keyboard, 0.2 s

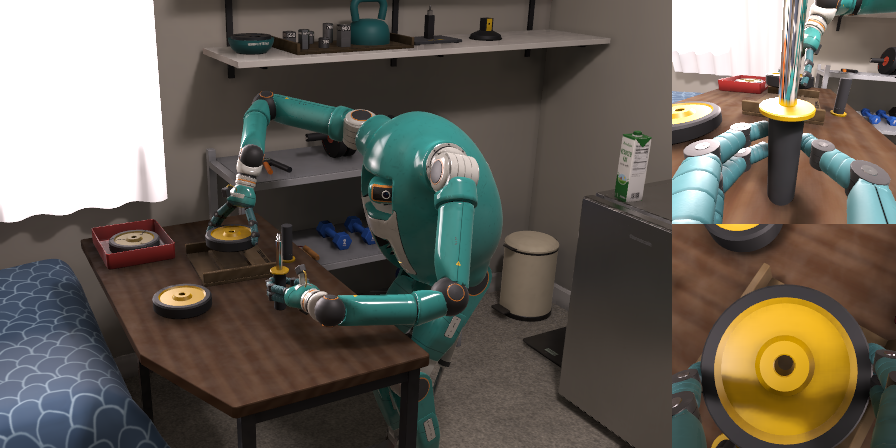R -289 797 2041, -22 91 -36, -83 2 55, 126, tips 0 -80 142, 12 81 142, -12 80 142. L -135 820 1769, -54 9 83, 84 -1 55, 25, tips 0 22 145, 12 -20 146, -12 -20 146. Base. Camera 893, 0 35 94, 100 -1 0

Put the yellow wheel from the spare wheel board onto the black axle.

R> d13 r30 s24 q4 L> x15
